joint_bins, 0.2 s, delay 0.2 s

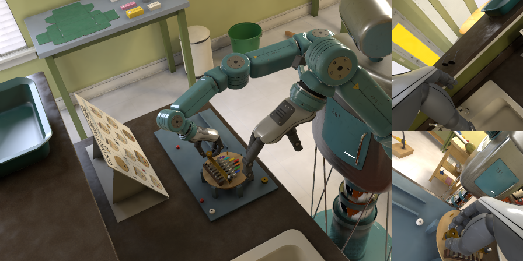R joints 96 14 -103 35 123 -113 -141, 518 -205 115, 0 0 -100, -97 26 0, 16, tips 15 28 125, 24 59 126, 7 60 126. L joints 127 20 -57 45 64 -108 20, 563 240 525, 0 0 -100, -100 0 0, 96, tips 15 12 123, 21 -106 124, 4 -106 125. Torso joints 353. Base. Camera 876 701 1137, -25 -69 -68, -89 44 -13

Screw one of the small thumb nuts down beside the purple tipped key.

130 167 134 181 135 186 211 1 128 130 127 127 125 127 128 126 127 128 128 128 128 128 128 128 255 128 128 128 128 128 128 128 128 128 128 128 128 128
